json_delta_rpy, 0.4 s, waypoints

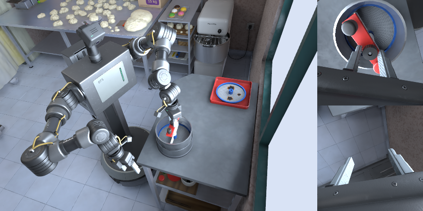R 525 -279 124, 32 7 -94, 90 30 33, 75. L 549 25 193, 0 0 -100, -92 39 0, 35. Camera 1002 -468 1066, -50 45 -74, 76 64 -11

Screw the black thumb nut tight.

{"right": {"position": {"x": -0.1, "y": -0.6, "z": -0.3}}, "left": {"position": {"x": -0.7, "y": -0.9, "z": 0.8}, "rotation": {"roll": 0.0, "pitch": 0.1, "yaw": 57.0}}}
